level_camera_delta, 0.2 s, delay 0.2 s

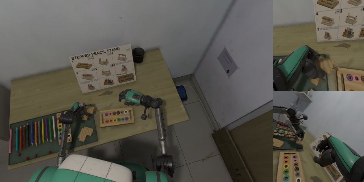R -73 990 411, -53 84 12, -75 -52 41, 22, tips 15 28 124, 21 65 125, 4 66 125, -12 66 122, -28 68 109. L -329 1109 402, 45 88 13, 56 -16 -81, 35, tips 15 -9 124, 14 -73 125, 6 -45 63, -10 -42 56, -22 -41 51. Base. Camera 1937, 1 90 44, 100 -1 0

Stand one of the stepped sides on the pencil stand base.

R473500508526466512501t500500500i500500500r500500500l500500500 L605465527495512448485t501479498i503516496m500500500r500500500l500500500 B500500500
